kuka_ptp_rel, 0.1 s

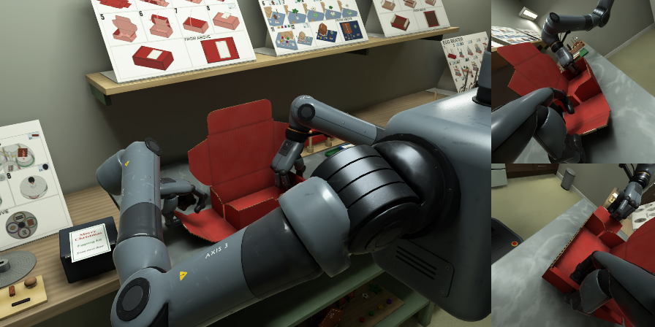R joints 41 26 -31 95 60 -97 -40, 559 -81 35, 1 -28 -96, 0 96 -28, 4, tips 16 34 122, 24 55 122, 6 56 121, -14 43 56. L joints 25 53 -14 97 96 -76 -53, 568 246 56, 6 -17 -98, -25 95 -18, 23, tips 18 -20 108, 26 -74 109, 6 -44 75, -13 -40 66. Torso joints 635. Base. Camera -172 525 555, 77 -47 -42, -54 -84 -5

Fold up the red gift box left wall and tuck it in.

R: GRIP(0.6)
L: PTP_REL {A1 -0.44, A2 -0.50, A3 -0.21, A4 -1.52, A5 -0.16, A6 0.24, A7 -1.84}
L: GRIP(22.8)
